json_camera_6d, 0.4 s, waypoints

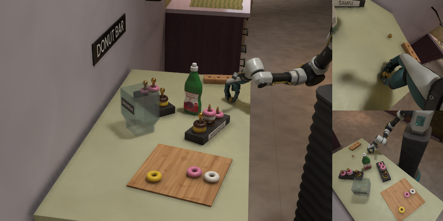R 319 -59 2178, -3 89 46, -60 -38 70, 16, tips 14 31 125, 24 62 126, 6 62 125, -10 40 63, -21 39 57. Base. Camera 935, 1 -89 -45
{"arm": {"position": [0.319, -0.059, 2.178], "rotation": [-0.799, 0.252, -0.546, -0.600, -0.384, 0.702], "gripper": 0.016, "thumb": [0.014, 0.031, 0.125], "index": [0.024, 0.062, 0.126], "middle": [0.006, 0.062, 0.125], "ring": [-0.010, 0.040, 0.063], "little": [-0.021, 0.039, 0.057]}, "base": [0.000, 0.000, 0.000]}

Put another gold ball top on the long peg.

{"arm": {"position": [0.308, -0.075, 2.114], "rotation": [-0.689, 0.312, -0.654, -0.725, -0.334, 0.603], "gripper": 0.001, "thumb": [0.016, 0.045, 0.121], "index": [0.023, 0.054, 0.124], "middle": [0.006, 0.057, 0.123], "ring": [-0.010, 0.041, 0.058], "little": [-0.021, 0.039, 0.053]}, "base": [0.000, 0.000, 0.000]}
